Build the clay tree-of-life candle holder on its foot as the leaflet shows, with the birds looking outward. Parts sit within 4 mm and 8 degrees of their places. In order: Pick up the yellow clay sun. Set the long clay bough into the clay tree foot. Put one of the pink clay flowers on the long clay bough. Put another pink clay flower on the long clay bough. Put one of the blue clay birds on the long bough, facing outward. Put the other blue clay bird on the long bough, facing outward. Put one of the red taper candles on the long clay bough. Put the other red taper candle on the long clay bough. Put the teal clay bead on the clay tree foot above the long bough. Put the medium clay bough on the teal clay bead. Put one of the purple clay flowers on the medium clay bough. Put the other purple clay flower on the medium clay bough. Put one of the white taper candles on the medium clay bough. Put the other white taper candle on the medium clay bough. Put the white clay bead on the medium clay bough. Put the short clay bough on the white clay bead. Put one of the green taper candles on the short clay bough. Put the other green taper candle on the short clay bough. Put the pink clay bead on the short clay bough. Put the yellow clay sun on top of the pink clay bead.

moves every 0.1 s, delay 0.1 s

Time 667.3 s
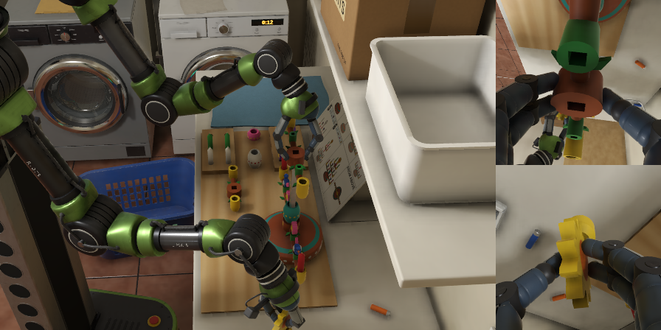C541 R519768429512599511429500571011t500484646i512511646m488514645e419730461 L529733520494588453600508501031t500524645i512476646m488476646e443727568

Rt500520491i500485493m500482492 L498553500
L498560500499500499500
L498561500
L498559501
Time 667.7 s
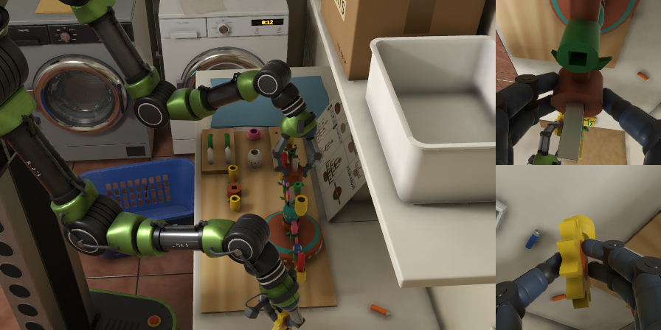C541 R519768429512599511429500571011t500484646i512511646m488514645e419730461 L529751520494588453600508501031t500524645i512476646m488476646e437731570

L498548501
L498536501
L498523501
L499513501
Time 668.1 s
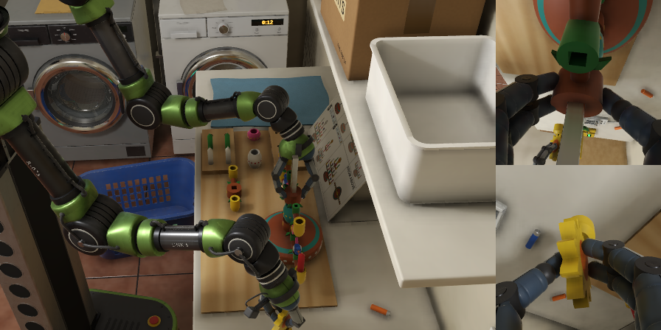C541 R519768429512599511429500571011t500484646i512511646m488514645e419730461 L529766520494588452600508501031t500524645i512476646m488476646e433732571

L499505501
hold
hold
Lt500485496i500513496m500513496
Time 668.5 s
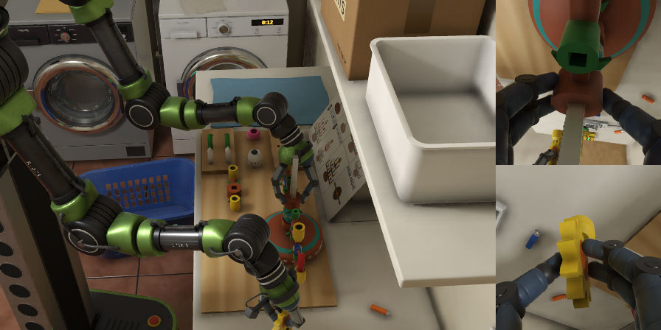C541 R519768429512599511429500571011t500484646i512511646m488514645e419730461 L529768520494588452600507501031t500524645i512476646m488476646e433732572

Lt500495499i500505499m500505499
Lt500501500i500499500m500499500
Lt500502500i500498500m500498500
L499500500t500503500i500497500m500497500
